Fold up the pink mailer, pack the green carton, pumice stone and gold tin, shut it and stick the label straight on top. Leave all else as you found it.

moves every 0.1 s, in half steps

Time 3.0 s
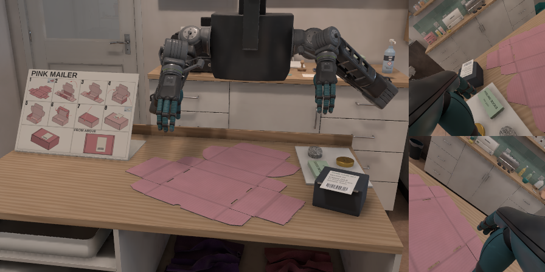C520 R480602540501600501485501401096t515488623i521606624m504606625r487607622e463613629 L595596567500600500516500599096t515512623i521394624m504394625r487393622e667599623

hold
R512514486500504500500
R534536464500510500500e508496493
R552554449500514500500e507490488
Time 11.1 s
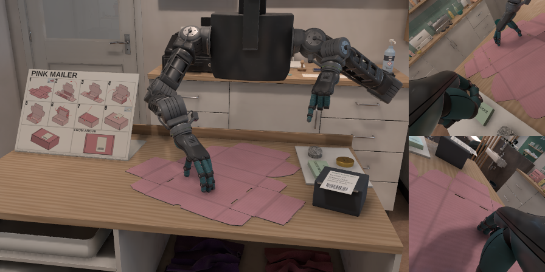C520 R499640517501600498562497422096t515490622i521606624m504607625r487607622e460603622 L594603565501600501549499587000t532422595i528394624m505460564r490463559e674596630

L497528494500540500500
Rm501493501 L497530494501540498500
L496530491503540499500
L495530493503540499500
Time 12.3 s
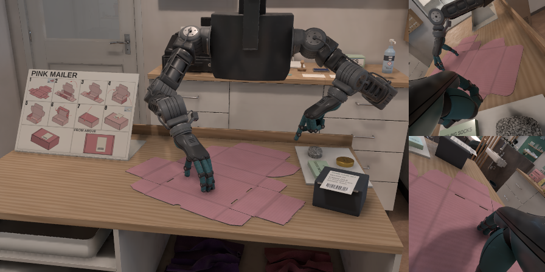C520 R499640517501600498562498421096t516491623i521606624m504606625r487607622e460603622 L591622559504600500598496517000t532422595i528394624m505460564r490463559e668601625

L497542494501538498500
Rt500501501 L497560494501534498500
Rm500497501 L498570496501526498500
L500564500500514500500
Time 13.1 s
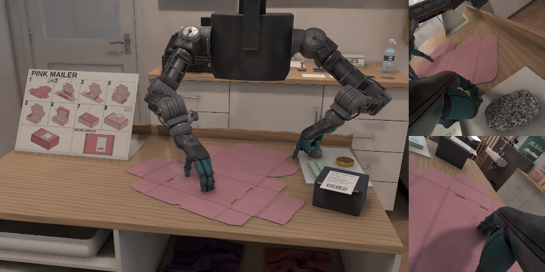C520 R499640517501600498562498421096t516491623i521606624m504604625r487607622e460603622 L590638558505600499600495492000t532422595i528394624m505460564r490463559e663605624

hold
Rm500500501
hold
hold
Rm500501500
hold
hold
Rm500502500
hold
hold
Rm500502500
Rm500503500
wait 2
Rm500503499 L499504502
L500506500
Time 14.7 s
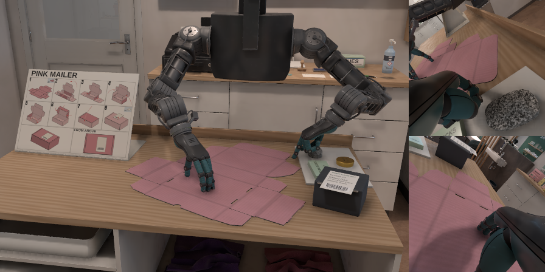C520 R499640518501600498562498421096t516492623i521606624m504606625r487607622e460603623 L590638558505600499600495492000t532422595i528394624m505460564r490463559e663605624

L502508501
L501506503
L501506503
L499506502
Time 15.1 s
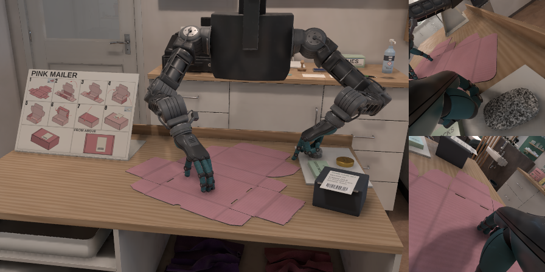C520 R499640518501600499562499421096t516492623i521606624m504607625r487607622e461603622 L590639558505600499600495492000t532422595i528394624m505460564r490463559e663606624

Rm499501501 L500508500
L502508501i501496497
R499500502 L501500503i501496497
Rm500500501 Li501496496
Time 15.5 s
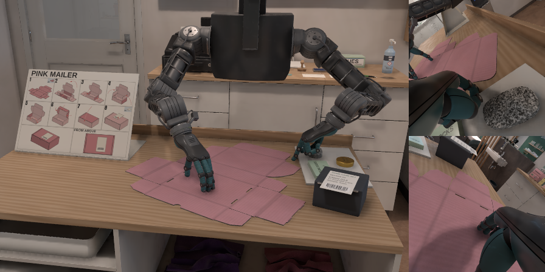C520 R499640518501600498562498421096t516492623i521606624m504607625r487607622e460603622 L590640558504600499600496492000t532422595i529393624m505460564r490463559e663606624

R500502500t500499500
Rt500496500m500499500 Li500497496
Rm500498500 Li500499499
Li500501501
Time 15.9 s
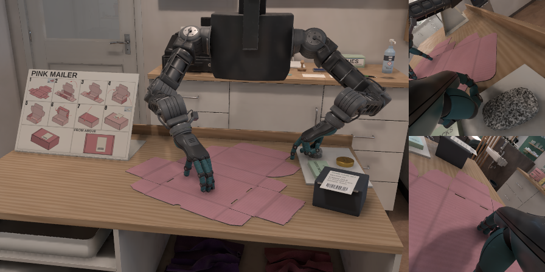C520 R499639518501600499562498421096t515489623i521606624m504608626r487607622e461603622 L590640558505600499600495492000t532422595i529389620m505460564r490463559e662606624

Rt500499500m500498500
L495502504501502498500i500500501
L489502512
L479502520
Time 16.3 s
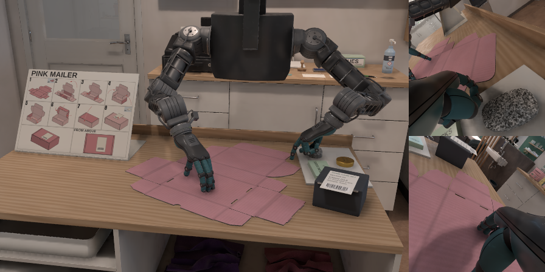C520 R499640518501600499562498421096t515488623i521606624m504607625r487607622e461603622 L590640558506600500599494491000t532422595i529390621m505460564r490463559e662606624

Rm501498500 L474502529
L469502538500496500500
L465502545500492500500
L462502550500492500500
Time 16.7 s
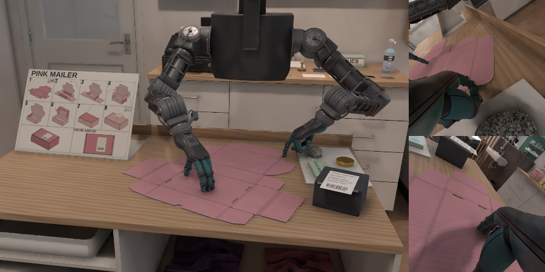C520 R499640518501600499562498421096t515488623i521606624m504606625r487607622e461603622 L584640566506600500600494494000t532422595i529390622m505460564r490463559e663607626

L461502549500492500500
L458502545500492500500
Rm499500500 L457502542500492500500
L457502542500492500500
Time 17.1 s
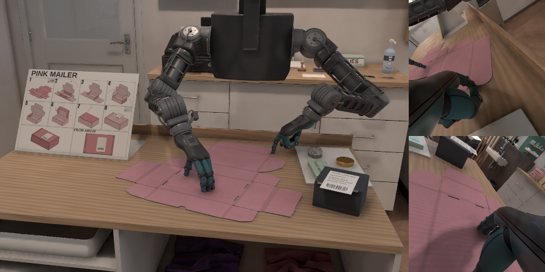C520 R499640518501600499562498421096t515488623i521606624m504606625r487607622e461603622 L576640575506600500600494499000t532422595i529390622m505460564r490463559e663609629

L456502541500492500500
Rm500501501 L454504540500492500500
L452504539500492500500
L453502538501492498500
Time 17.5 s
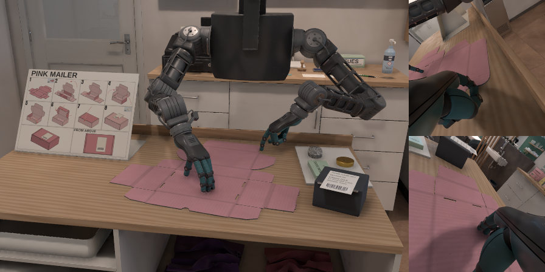C520 R499639517501600499562498421096t515488623i521606624m504607625r487607622e461603622 L566640583505600500600495505000t532422595i528390622m505460564r490463559e660612630

L451504537501492498500i501499499
L450504536501492498500
L449504533500492500500
Rm500499500 L457504526
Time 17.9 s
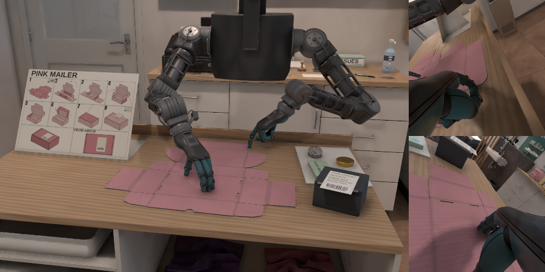C520 R499639517501600499562498421096t515488623i521606624m504607626r487607622e461603622 L558640589505600501599495511000t532422595i528390621m505460564r490463559e654617629

L469500519i501500500
Rm501498500 L485490510501500498500
L498482503
L504484498
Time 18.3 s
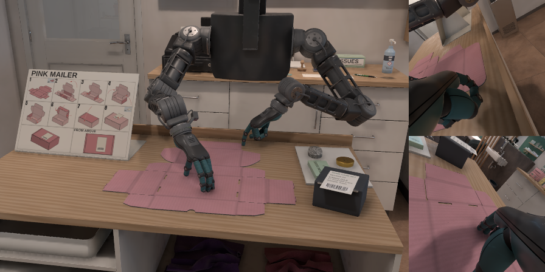C520 R499640518501600499562498421096t515488623i521606624m504607625r487607622e461603622 L553638592505600501599495512000t532422595i529391621m505460564r490463559e651618627

hold
Li499500500
Rm500498500
hold
R499482495498504499500m500498501 L498476487
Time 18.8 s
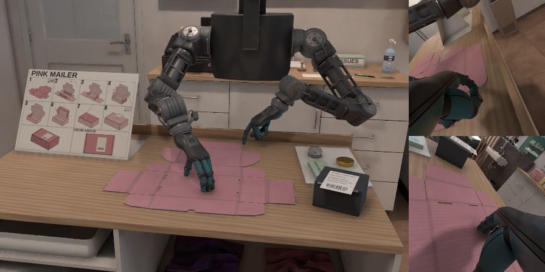C520 R499640518501600499562498421096t515488623i521606624m504607625r487607622e461603622 L553637592505600501599494512000t532422595i529390621m505460564r490463559e651618627

R495452485496510500500 L496438468
R491442472492520498500 L488414445499496502500
R489460464490528497500m500501500 L480416426498494503500
R488484465489534496500 L471442417496490507500
